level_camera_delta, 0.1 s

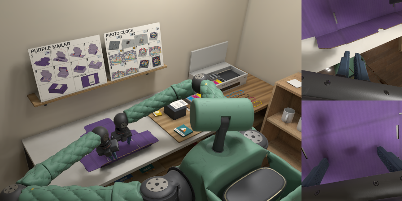R -134 1260 1404, -5 99 9, 81 -1 58, 110. L -154 1189 1229, 29 93 22, 95 -31 10, 11. Base. Camera 1285, 2 55 84, 100 -4 0

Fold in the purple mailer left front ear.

R498516502500500500500 L479511477502457484489 B500500500
